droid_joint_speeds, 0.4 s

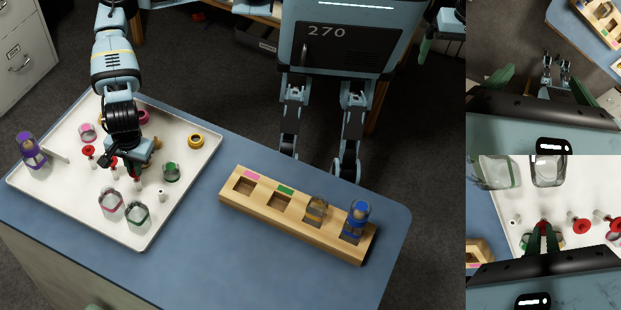R joints 108 75 -111 93 88 -69 30, 434 -505 881, 0 -1 -100, -19 -98 1, 12. L joints 131 53 -71 134 127 -105 89, 273 207 1197, 0 0 -100, 0 -100 0, 110. Torso joints 470. Base. Camera 1187 -163 2019, -59 -7 -81, -12 99 0

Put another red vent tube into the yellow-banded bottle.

[0.20, 0.10, 0.19, 0.14, 0.04, -0.39, 0.02, 0.93, 0.00, 0.00, 0.00, 0.00, 0.00, 0.00, 0.00, 0.00, 0.000, 0.000, 0.000, 0.000]
